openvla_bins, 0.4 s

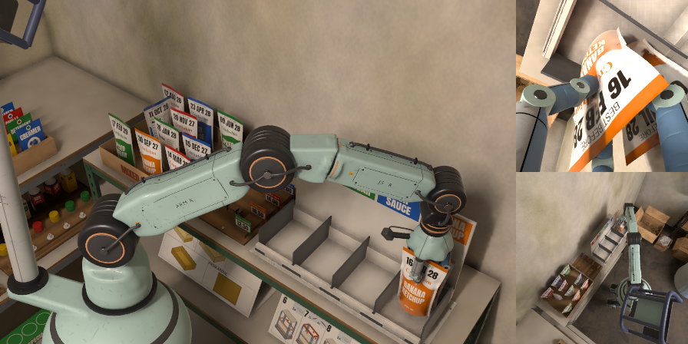R 362 227 1274, 0 76 65, 63 -51 59, 11, tips 0 -12 147, 12 9 146, -11 8 146. Base. Camera 1146, -1 -77 -64

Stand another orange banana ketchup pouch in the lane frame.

128 131 131 128 128 128 0 128 128 128 128 128 128 128 128 128 128 128 128
